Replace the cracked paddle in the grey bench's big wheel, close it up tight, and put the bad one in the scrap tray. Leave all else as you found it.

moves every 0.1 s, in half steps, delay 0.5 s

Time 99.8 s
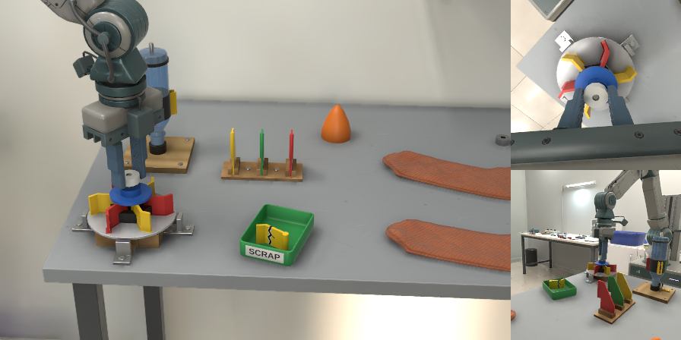C529 R455648503500600500564500577029e384539518

R500502500498538501500
R499502498498542501500
R499502498498568501500
R500502500498596501500
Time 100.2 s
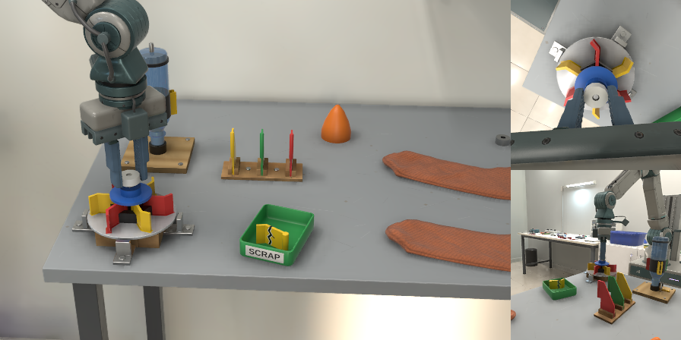C529 R455648503500600500584500554029e384539519

R500502500498610501500
R500502500498612501500
R500502500498612501500e505502511
R500502500498612501500
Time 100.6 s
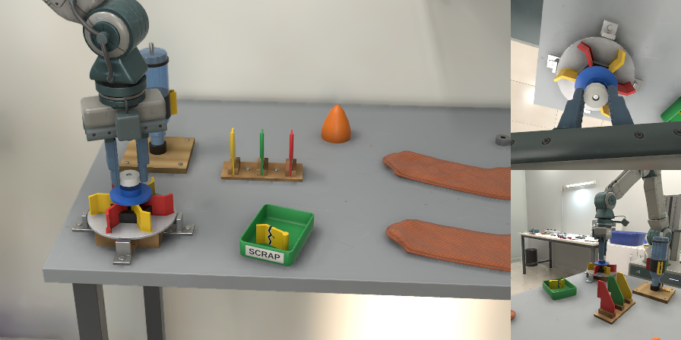C529 R455648503500600500597500525029e384539521

R500502500500614500500
R498502501500606500512
R498502501498568501500
hold
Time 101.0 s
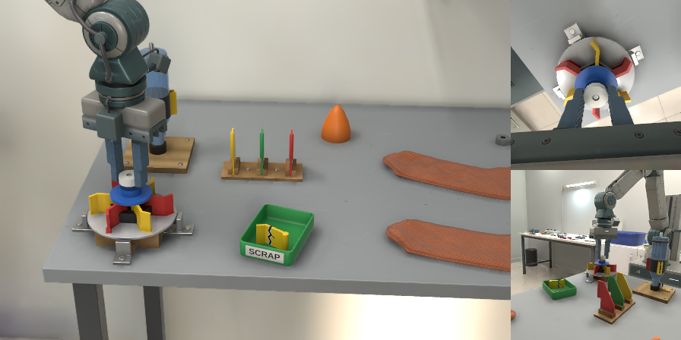C529 R455648503500600500585500448029e385539524

hold
hold
R500500500501500502500
hold
